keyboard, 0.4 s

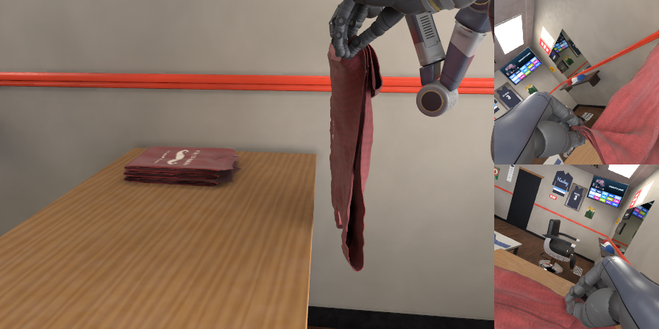R 244 41 1363, -47 85 -25, -88 -46 11, 0, tips 15 41 125, 23 51 126, 2 49 125, -12 47 122, -27 48 109. L 156 42 766, -40 84 36, 62 54 -56, 0, tips 15 -47 124, 23 -57 127, 4 -47 125, -12 -47 122, -27 -49 110. Base. Camera 1309, 0 28 96, 100 0 0

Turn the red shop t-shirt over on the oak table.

R> r34 L> a1 r35
